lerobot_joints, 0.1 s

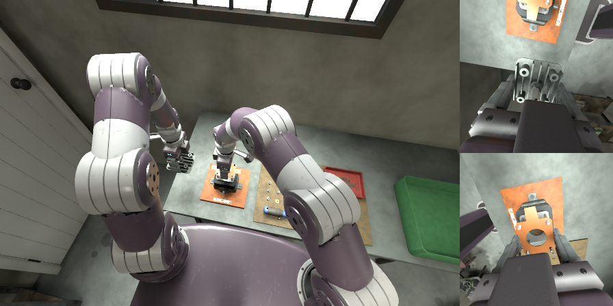R joints -40 54 16 75 0 34 -50, 421 117 965, 0 0 -100, 100 0 0, 65. L joints 16 21 36 101 -1 22 -106, 391 288 1023, -1 0 -100, -100 0 1, 80. Torso joints 858. Base. Camera 12 17 1721, 54 11 -84, 21 -98 0
{"right_j1.pos": -40.3, "right_j2.pos": 54.2, "right_j3.pos": 16.4, "right_j4.pos": 75.3, "right_j5.pos": -0.2, "right_j6.pos": 33.9, "right_j7.pos": -49.8, "right_grip.pos": 69, "left_j1.pos": 16.4, "left_j2.pos": 21.2, "left_j3.pos": 36.1, "left_j4.pos": 100.6, "left_j5.pos": -0.5, "left_j6.pos": 22.3, "left_j7.pos": -105.9, "left_grip.pos": 85, "t1.pos": 857.9, "forward.pos": 0.0, "left.pos": 0.0, "turn_left.pos": 0.0}

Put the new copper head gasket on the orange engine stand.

{"right_j1.pos": -40.3, "right_j2.pos": 54.8, "right_j3.pos": 16.5, "right_j4.pos": 74.9, "right_j5.pos": -0.2, "right_j6.pos": 33.6, "right_j7.pos": -49.9, "right_grip.pos": 59, "left_j1.pos": 16.4, "left_j2.pos": 21.1, "left_j3.pos": 36.0, "left_j4.pos": 100.6, "left_j5.pos": -0.5, "left_j6.pos": 22.4, "left_j7.pos": -105.8, "left_grip.pos": 75, "t1.pos": 858.0, "forward.pos": 0.1, "left.pos": -0.1, "turn_left.pos": 0.0}
